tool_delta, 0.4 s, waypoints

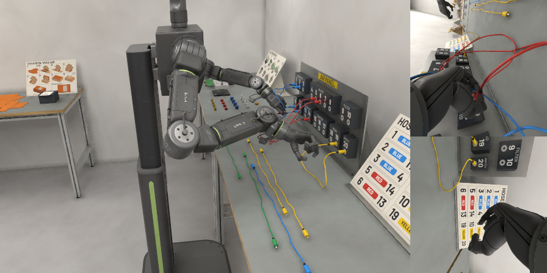R 318 514 1016, 37 68 -64, 90 -7 44, 13, tips 14 22 91, 14 57 92, 6 37 62, -8 34 56, -18 33 51. L 357 576 1643, 62 78 8, -19 5 98, 3, tips 14 -27 91, 16 -47 92, 5 -38 53, -8 -36 47, -19 -35 43. Base. Camera 687, -2 38 92, 100 5 0

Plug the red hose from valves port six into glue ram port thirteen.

R500500500500500500499t500500500i500500500m500500500r500500500l500500501 L462489560509501508497t501491495i501509495m500500501r500500500l501500500 B500500500
